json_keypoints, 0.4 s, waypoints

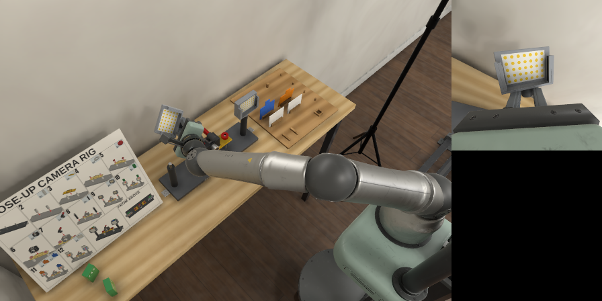R 700 305 207, 87 -34 -35, 8 -62 78, 22. Base. Camera 85 679 1060, 42 -39 -82, -67 -74 1
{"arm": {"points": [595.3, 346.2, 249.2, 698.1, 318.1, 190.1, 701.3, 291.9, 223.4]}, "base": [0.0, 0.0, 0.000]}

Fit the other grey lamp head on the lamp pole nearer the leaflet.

{"arm": {"points": [563.3, 383.2, 225.2, 677.9, 361.1, 193.1, 672.9, 334.4, 209.0]}, "base": [0.0, 0.3, 0.000]}
